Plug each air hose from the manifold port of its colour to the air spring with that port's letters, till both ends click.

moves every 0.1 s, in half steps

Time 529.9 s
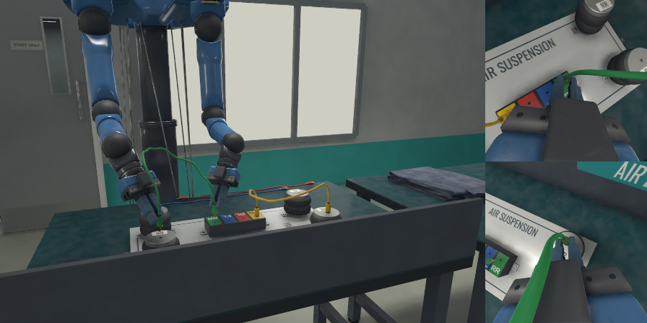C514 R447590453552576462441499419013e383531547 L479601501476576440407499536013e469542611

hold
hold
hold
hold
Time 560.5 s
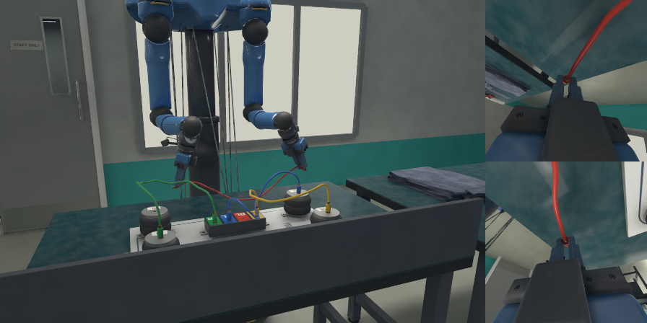C514 R438599560475597504493503400013e411542626 L563594600539589523420520557013e513542663

R499464436505518477500 L451454412478476513500
R500462433503518477500 L447456413480478513500
R498460434502518475500 L444458411480480513500
R498460434502518475500 L442464411479480511500
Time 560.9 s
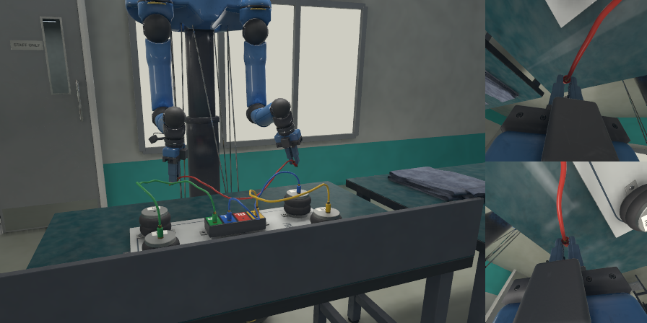C514 R438592547492599508482507402013e415542616 L553585583528595515411520542013e517542651

R498462434500516476500 L440468412479482511500
R496462432500516474500 L438472410479484511500
R496462432498514472500 L436476410479484511500
R498462432496512472500 L434484411479484511500
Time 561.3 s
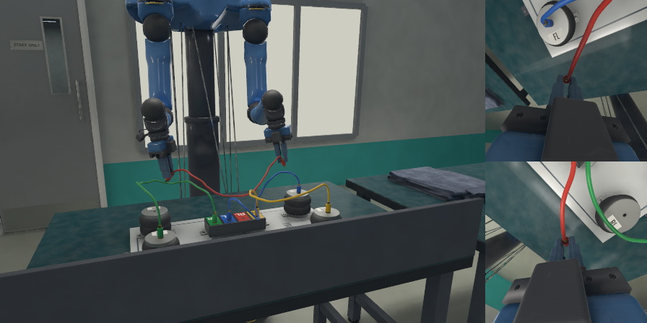C514 R437582529516598508471512405013e416540604 L537578561518598502405517525013e517540638

R498466432494512473500 L432492411479484509500
R496472434492512473500 L432498411479484509500
R495480436492510473500 L432506409477486509500
R493490440490506473500 L434514409475486508500
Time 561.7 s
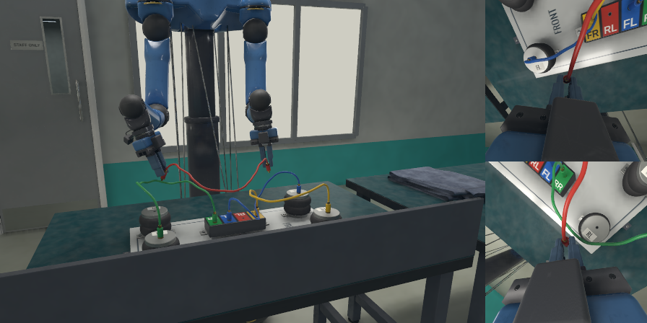C514 R436577516535594501466514407013e414538594 L523578543512599490402514512013e515537627

R492498443486504474500 L436520410475486508500
R490510447484506472500 L437528412473486510500
R489520453482506474500 L439536414471486508500
R488530459480504477500 L445546417467486507500
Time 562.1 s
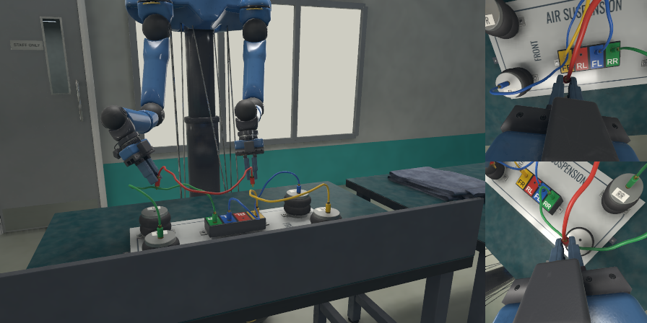C514 R434580503555583488466509407013e410536590 L507585521508595469400508497013e511534619

R487536468480502477500 L457554426465488507500
R491538477481504479500 L469558444464488505500
R494536487483504482500 L484556460468488503500
R497528494488502488500 L495546479476492502500
